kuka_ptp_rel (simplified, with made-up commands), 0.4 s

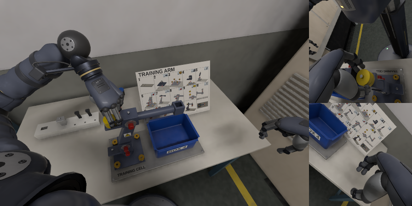R joints 88 85 -89 126 93 -53 -5, 431 -280 242, 0 0 -100, 71 71 0, 41, tips 15 18 124, 23 75 125, 6 75 126, -10 40 66, -21 39 60. L joints 47 70 -29 127 126 -96 -55, 304 243 303, -4 1 -100, 41 91 0, 40, tips 15 -18 124, 25 -73 126, 6 -72 125, -10 -43 56, -22 -42 51. Torso joints 700. Base. Head 19 48. Camera 124 26 649, 63 22 -75, 33 -94 0

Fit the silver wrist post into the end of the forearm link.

R: GRIP(41.1)
L: PTP_REL {A1 0.08, A2 -0.05, A3 0.03, A4 -0.01, A5 0.05, A6 -0.06, A7 0.09}
L: GRIP(53.9)
L: SET_thumb({thumb_x -0.1, thumb_y 1.4, thumb_z 0.0})
L: SET_index({index_x -0.5, index_y -3.7, index_z 0.0})
L: SET_middle({middle_x 1.1, middle_y -3.8, middle_z 0.1})
L: SET_ring({ring_x 0.1, ring_y 1.2, ring_z 5.4})
L: SET_little({little_x 0.6, little_y 2.1, little_z 6.1})
